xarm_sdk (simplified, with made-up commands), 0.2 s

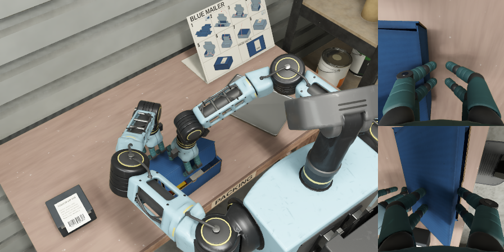R 444 86 140, 14 2 -99, -98 -12 -14, 56, tips 19 -35 131, 19 37 131, -19 37 131, -19 -35 131. L 582 132 79, 7 1 -100, 99 12 7, 16, tips 19 16 131, 19 -16 131, -19 -16 131, -19 16 131. Base. Camera -154 451 1193, 53 -34 -78, -55 -84 0
right.set_servo_cartesian([443.8, 85.6, 140.5, -172.1, 0.0, -82.8])
right.set_gripper_position(425)
right.move_thumb(18.5, -34.9, 130.9)
right.move_index(18.6, 37.1, 131.1)
right.move_middle(-18.6, 36.9, 131.1)
right.move_ring(-18.6, -34.6, 131.0)
left.set_servo_cartesian([582.2, 131.6, 78.7, 176.0, -0.2, 97.2])
left.set_gripper_position(119)
left.move_thumb(18.8, 16.0, 131.0)
left.move_index(18.6, -15.8, 130.9)
left.move_middle(-18.6, -15.8, 131.0)
left.move_ring(-18.6, 15.7, 130.8)
base.move(0.0, 0.0, 0.0)

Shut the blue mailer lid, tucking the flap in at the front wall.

right.set_servo_cartesian([444.8, 85.8, 139.3, -172.1, 0.0, -82.8])
right.set_gripper_position(396)
right.move_thumb(18.5, -35.0, 130.4)
right.move_index(18.6, 33.7, 131.1)
right.move_middle(-18.6, 33.1, 130.3)
right.move_ring(-18.6, -34.9, 131.7)
left.set_servo_cartesian([581.2, 131.7, 76.3, 175.9, -0.3, 97.1])
left.set_gripper_position(149)
left.move_thumb(18.7, 15.8, 130.4)
left.move_index(18.6, -20.4, 131.9)
left.move_middle(-18.6, -20.4, 132.3)
left.move_ring(-18.6, 15.6, 130.9)
base.move(0.1, 0.0, 0.0)
